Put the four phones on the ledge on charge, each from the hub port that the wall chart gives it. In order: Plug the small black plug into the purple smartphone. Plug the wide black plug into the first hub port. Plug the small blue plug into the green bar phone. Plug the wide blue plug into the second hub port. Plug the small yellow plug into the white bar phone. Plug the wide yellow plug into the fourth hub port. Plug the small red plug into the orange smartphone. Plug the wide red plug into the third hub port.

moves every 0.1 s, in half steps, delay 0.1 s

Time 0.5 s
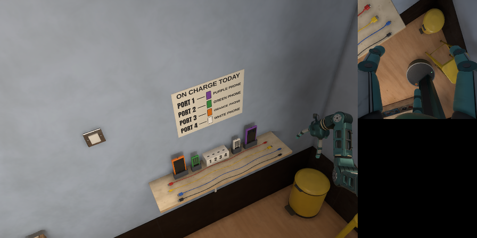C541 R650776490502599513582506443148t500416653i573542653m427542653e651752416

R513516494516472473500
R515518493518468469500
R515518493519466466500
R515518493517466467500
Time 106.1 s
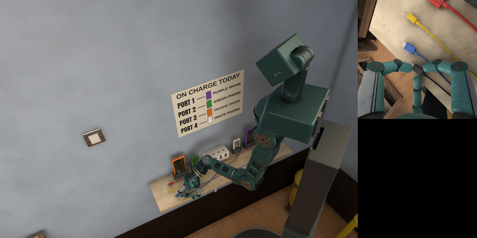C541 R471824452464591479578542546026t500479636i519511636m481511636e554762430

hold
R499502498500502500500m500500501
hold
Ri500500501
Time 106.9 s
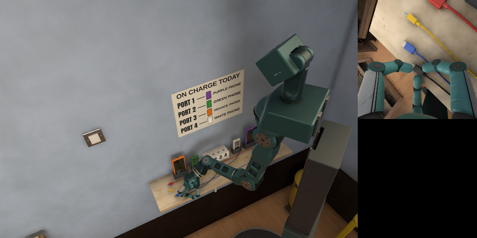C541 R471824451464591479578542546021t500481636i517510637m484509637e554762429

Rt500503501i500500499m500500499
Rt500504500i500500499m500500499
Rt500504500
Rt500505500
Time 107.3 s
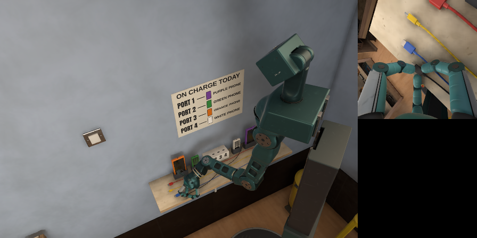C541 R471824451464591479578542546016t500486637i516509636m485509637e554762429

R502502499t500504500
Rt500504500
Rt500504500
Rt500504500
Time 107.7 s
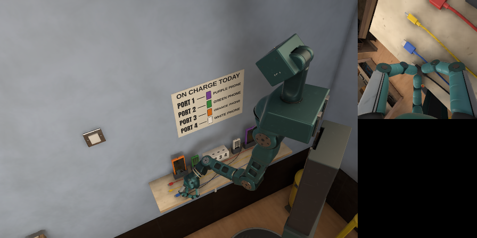C541 R471824451463591479578542546013t500491636i516509636m485509636e554762429

Rt500504500
Rt500504500
Rt500504500
Rt500504500
Rt500501499i497498498m503498498
Rt500506495i488493492m511493492
Rt500511490i482489485m518489485
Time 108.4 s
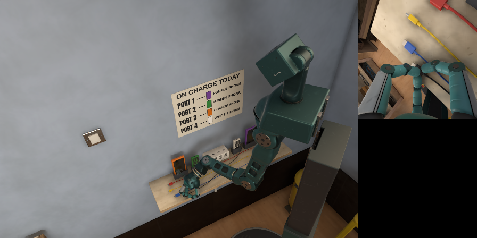C541 R471824451463591479578542546009t500497635i516509636m485508636e554762429

Rt500512490i479488483m521488483
Rt500507495
Rt500502500
Rt500501502i478487483m522488483
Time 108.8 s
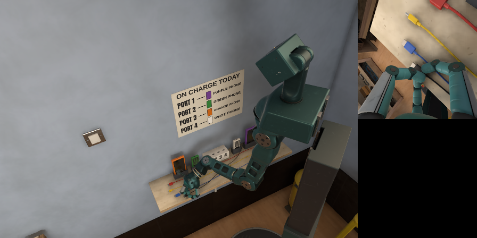C541 R471824451464591479578542546013t500509625i516509636m486508636e554762429

hold
R500500500t500501500i477487482m522487482
R500498500
R500498500t500501499
Rm523487481
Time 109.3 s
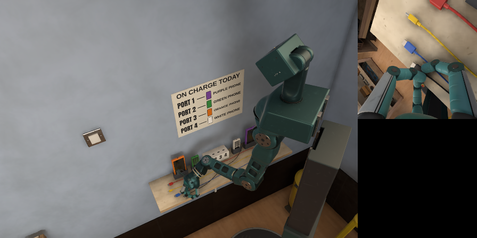C541 R471823451464591479578542546013t500510627i516509637m486508637e554763429

Rt500501500i476486480
hold
Rm523487480
Rt500513489
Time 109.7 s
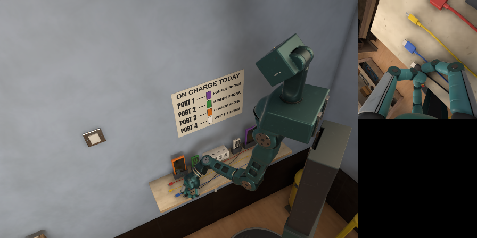C541 R471823451464591479578542546014t500511626i516509638m486508638e554763429

Rt500514486i484491489m515491489
Rt500513485
Rt500508489
hold
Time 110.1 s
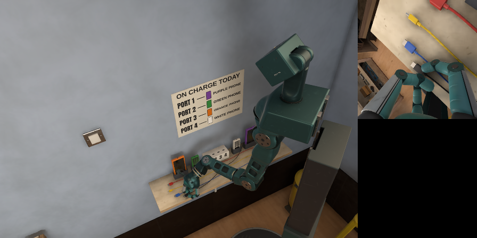C541 R471823451464591479578542546023t500525613i516509638m486508638e554762429

hold
Ri488493492m511493492
hold
hold
hold
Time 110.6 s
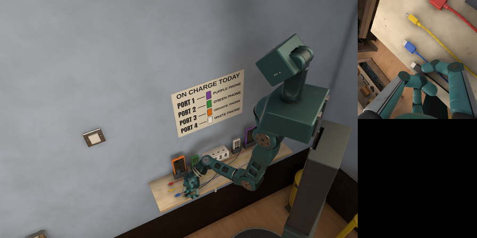C541 R471823451464591479578542546026t500530607i516509638m486508638e554763429

R502484503498504504500
R506466506495508508500
R508442509493510514500
R511422510492512517500
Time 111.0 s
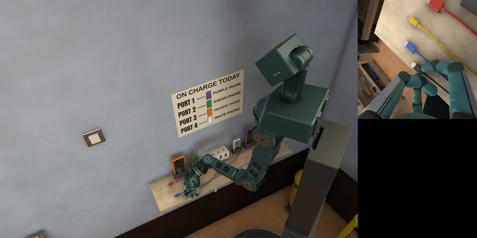C541 R471820452461590479579545543026t500530606i516509638m486508638e556763428

R512406511491510520500
R511400510491508520500
R508398512492504517500
R508396512494500516500
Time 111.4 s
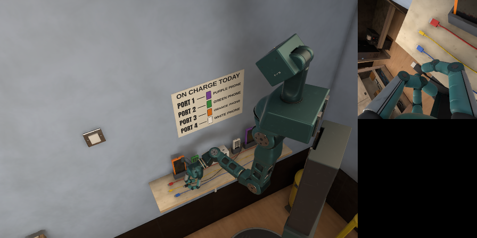C541 R473801454447582477574557534026t500530606i516509638m486508638e561763424

R508396516495496518500
R511398517495496515500
R515398519495496515500
R519398519494498513500
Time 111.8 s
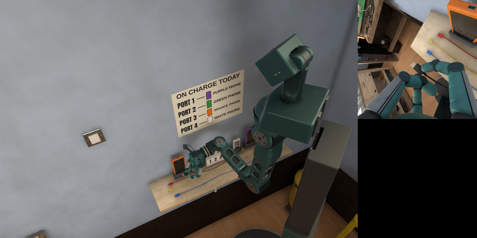C541 R475782457439575474567566533026t500530607i516509638m486508638e560763426

R523400521494498513500
R526402521496498512500
R530404524496500512500
R532406524494500513500
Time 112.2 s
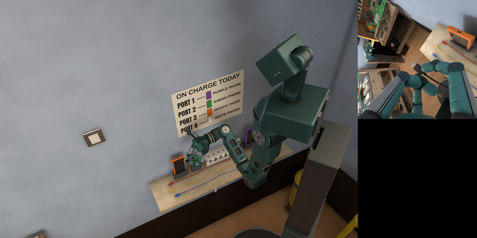C541 R480757461432567470559574531026t500530606i516509638m486508638e558762433

R536406526494500513500
R540408529493502512500
R546410530495502510500
R547412532495500510500
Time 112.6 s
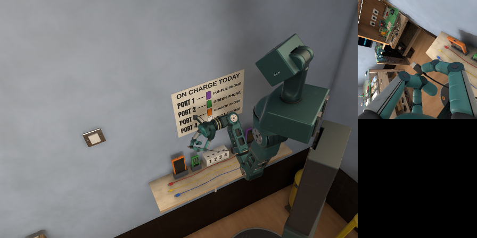C541 R487737467426559469553580528026t500530607i516509638m486508638e556760443

R551416534495500510500
R552418536495500510500
R556420538497500509500
R558422538495500508500
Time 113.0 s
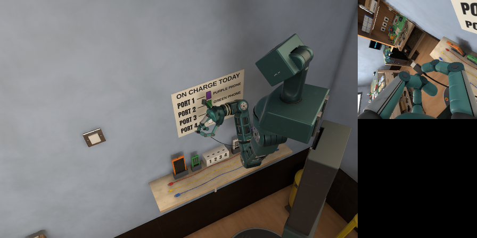C541 R498719474421553467547585525026t500530606i516509638m486508638e558755457

R561424539495500508500
R563426538495500508500
R564428537497500507500
R567430537497500507500
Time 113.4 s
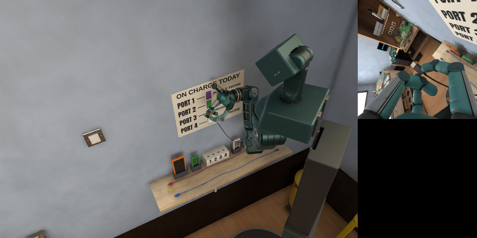C541 R509704481419548466542588522026t500530606i516509638m486508638e565747471

R568432539
R568432542498500504500
R571434542497500507500
R571438542495500508500
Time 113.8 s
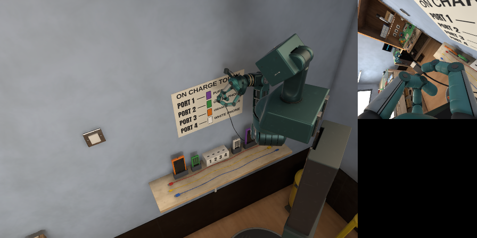C541 R524689489417544465539590521026t500530607i516509638m486508638e575736483

R572440544497502507500
R570442545496502505500
R568446542494500506500
R560454537495500508500
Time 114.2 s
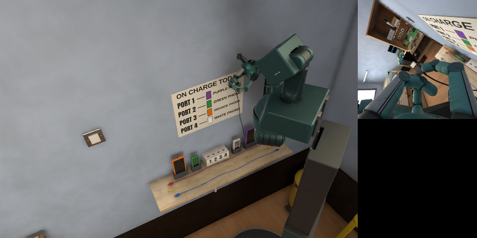C541 R541674500415538465534592518026t500530606i516509638m486508638e586724489

R551462531497500507500
R542468525499500506500
R533476517498502504500
R524482511
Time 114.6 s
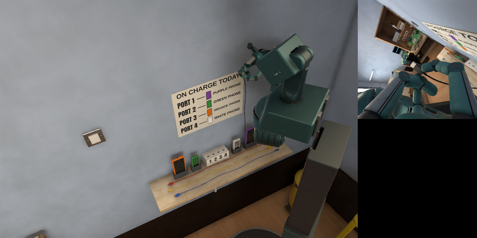C541 R552665507413533463530594515026t500530607i516509638m486508638e593715492

R510490505498500501500
hold
hold
hold
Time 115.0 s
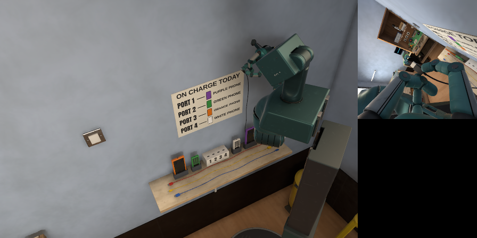C541 R555663508412532463528595514026t500530606i516509638m486508638e595712493

R500500500
hold
R502500499
hold
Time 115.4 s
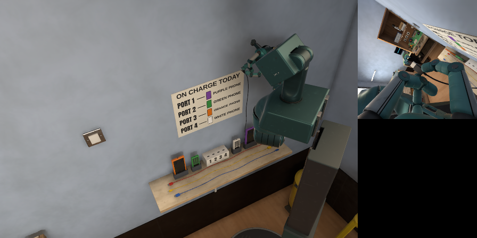C541 R555663509412532463529595514026t500530606i516509638m486508638e595712493

hold
hold
hold
hold
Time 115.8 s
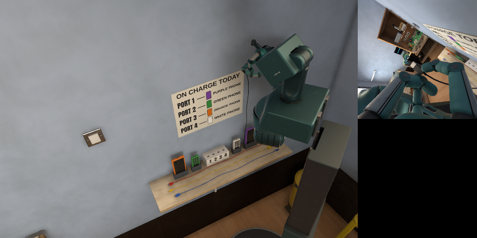C541 R555663508412532463529595514026t500530607i516509638m486508638e595712493

hold
hold
hold
hold
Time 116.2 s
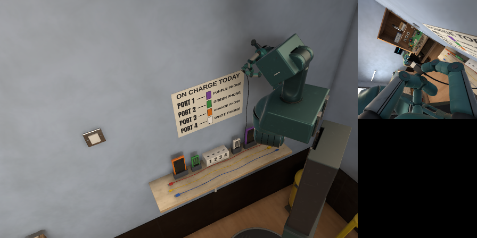C541 R555663508412532463529595514026t500530606i516509638m486508638e595712493

hold
hold
hold
hold
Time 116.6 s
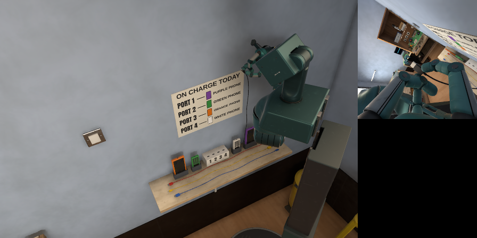C541 R555663508412532463529595514026t500530607i516509638m486508638e595712493

hold
R500492500
R500482500
R503472501
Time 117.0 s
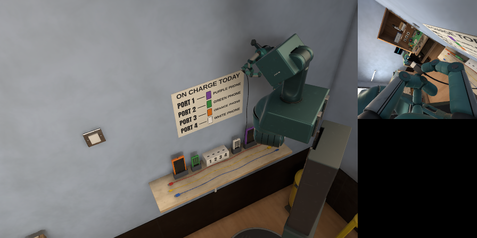C541 R555662508412532463529595514026t500530606i516509638m486508638e595712493

R503468501502498499500
R503460501
R503454501500498500500
R503448501501498502500
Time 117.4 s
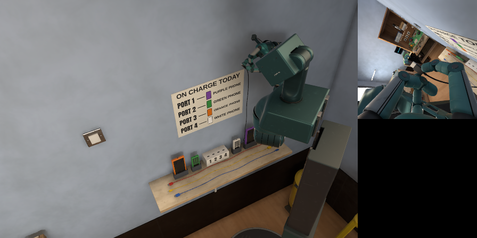C541 R556656509413533463529595515026t500530606i516509638m486508638e596706495

R501444502499498503500
R502440503
R502440503498500504500
R504440502499500506500
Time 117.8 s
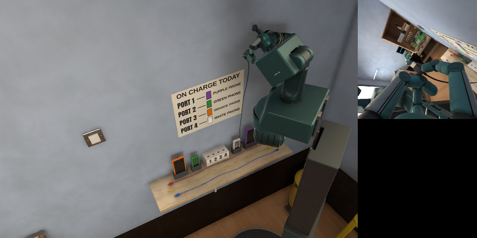C541 R557644509413531462528595515026t500530607i516509638m486508638e597696498

R506442498499500506500
R510448489500500507500
R513454480503500508500
R518464472504498507500
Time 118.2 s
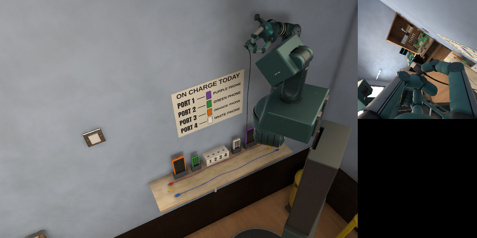C541 R558632509412528461524596514026t500530606i516509638m486508638e598687499

R520472468504498507500
R523484469504498507500
R522492471506498506500
R521502474505500504500
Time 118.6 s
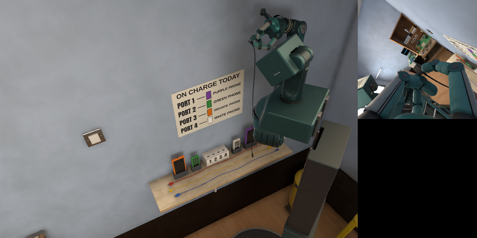C541 R561626503411525461520596517026t500530607i516509638m486508638e602685497

R519506478503500505500
R517508482
R513508484
R511508488501500502500
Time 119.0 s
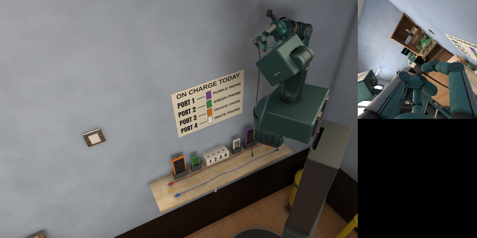C541 R566626498410523462516597521026t500530606i516509638m486508638e605688495

R508506490
hold
hold
R500500500
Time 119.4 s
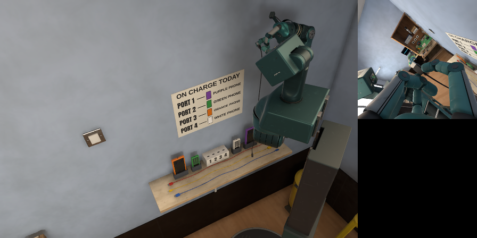C541 R568628496410522462515597521026t500530606i516509638m486508638e607690494

hold
hold
hold
hold
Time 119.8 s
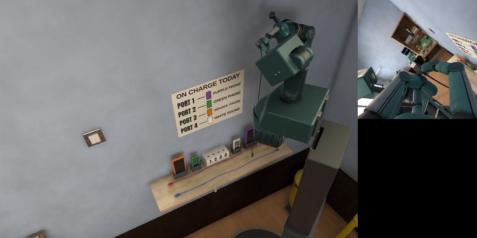C541 R568628496410522462515597521026t500530607i516509638m486508638e607690494

hold
hold
hold
hold
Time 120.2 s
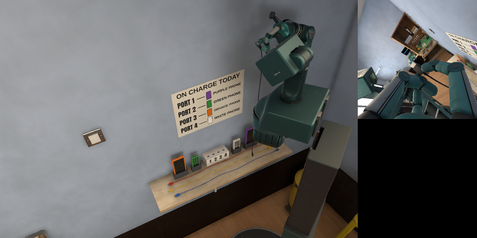C541 R568628496410522462515597521026t500530606i516509638m486508638e607690494

hold
hold
hold
hold
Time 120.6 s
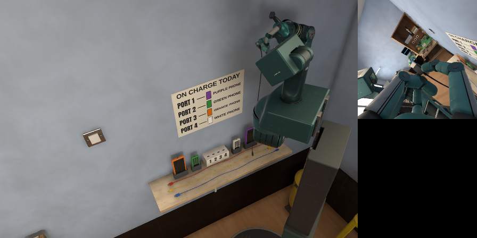C541 R568628496410522462515597521026t500530607i516509638m486508638e607690494

hold
hold
hold
hold
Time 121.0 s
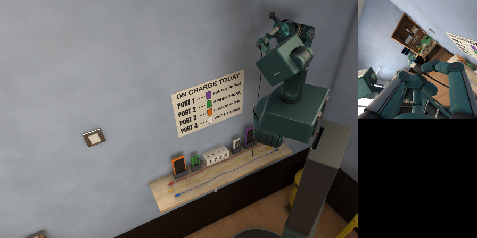C541 R568628496410522462515597521026t500530606i516509638m486508638e607690494

hold
hold
hold
hold
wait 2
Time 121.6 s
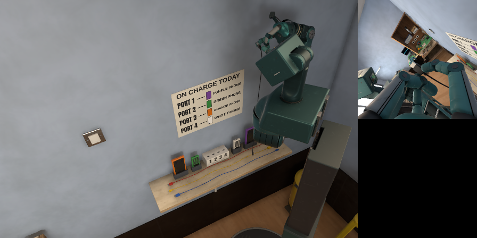C541 R568628496410522462515597521026t500530607i516509638m486508638e607690494

R504502502
R510504505498502501500
R517504508496502501500
R524506511494502499500
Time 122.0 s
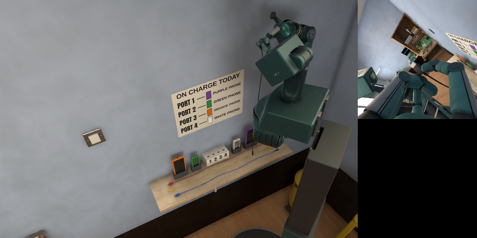C541 R569628496410522462515597521026t500530606i516509638m486508638e607690494

R529508515496504498500
R533510517494504499500
R538512518493504497500
R542516520492504498500
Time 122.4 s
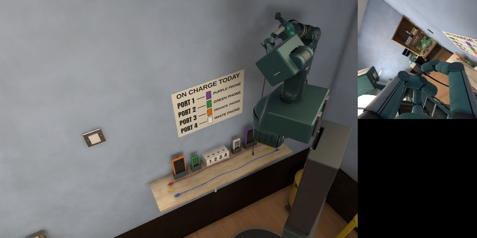C541 R575630500409521463516597516026t500530606i516509638m486508638e610689492

R546518523492504498500
R549520523493504500500
R550520525494504499500
R550522525493504500500
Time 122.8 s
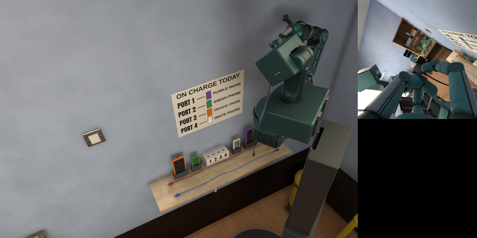C541 R586634505408519465517598510026t500530606i516509638m486508638e614688490

R549524523492504503500
R549526523493504504500
R546528523493506507500
R542526520492508510500
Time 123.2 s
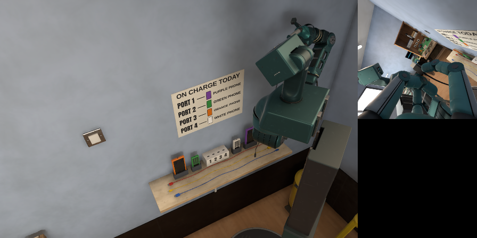C541 R596639510407515467515599504026t500530606i516509638m486508638e618685487

R540524517493508512500
R537522517492508513500
R534522516492510513500
R529520515492510513500
